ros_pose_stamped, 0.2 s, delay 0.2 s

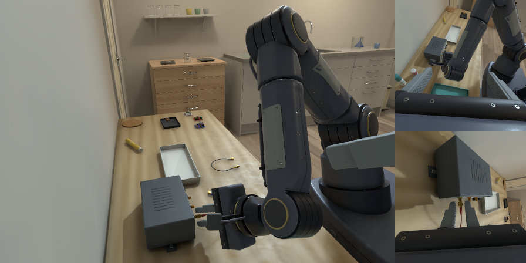R 476 -152 46, 39 -75 -54, -3 -59 81, 17. L 376 113 332, 2 -83 -56, -99 -8 8, 110. Camera 606 258 431, -27 -88 -39, -95 30 -3
right_pose: {position: {x: 0.4755, y: -0.1519, z: 0.0461}, orientation: {x: 0.873, y: 0.077, z: 0.183, w: 0.445}}
right_gripper: {position: 0.0174}
left_pose: {position: {x: 0.3761, y: 0.1130, z: 0.3318}, orientation: {x: 0.661, y: -0.584, z: 0.320, w: 0.345}}
left_gripper: {position: 0.1100}

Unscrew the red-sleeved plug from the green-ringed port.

right_pose: {position: {x: 0.4752, y: -0.1549, z: 0.0468}, orientation: {x: 0.959, y: 0.016, z: 0.212, w: 0.185}}
left_pose: {position: {x: 0.3757, y: 0.1121, z: 0.3319}, orientation: {x: 0.661, y: -0.585, z: 0.320, w: 0.344}}
